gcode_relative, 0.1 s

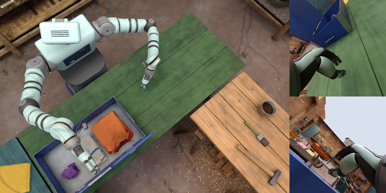R 776 -248 524, 71 1 -70, 70 1 71, 40, tips 13 13 105, 18 66 105, 3 66 105. L 492 250 73, 0 0 -100, -51 86 0, 24, tips 13 -21 104, 18 -58 106, 3 -58 105. Base. Camera 897 -112 1470, -23 21 -95, 63 78 2

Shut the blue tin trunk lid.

T1 G91 G1 X4.7 Y-2.1 Z-3.2 A0.0 B0.0 C0.0 S40.0
T2 G91 G1 X0.0 Y0.0 Z0.0 A0.0 B0.0 C0.0 S24.0
